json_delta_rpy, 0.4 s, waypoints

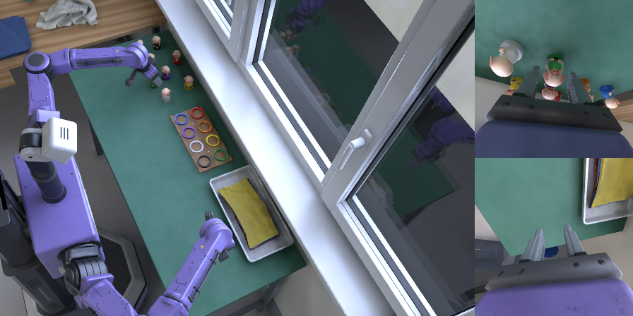R 469 -289 872, 14 2 -99, 99 10 14, 40. L 506 520 789, 34 14 -93, -38 92 0, 56. Base. Camera 167 -734 2410, 28 42 -86, 92 -38 11

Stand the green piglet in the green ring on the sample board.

{"right": {"position": {"x": 0.0, "y": -0.1, "z": -0.1}}, "left": {"position": {"x": 0.5, "y": 0.9, "z": -1.9}, "rotation": {"roll": 0.0, "pitch": -0.1, "yaw": 0.0}}}
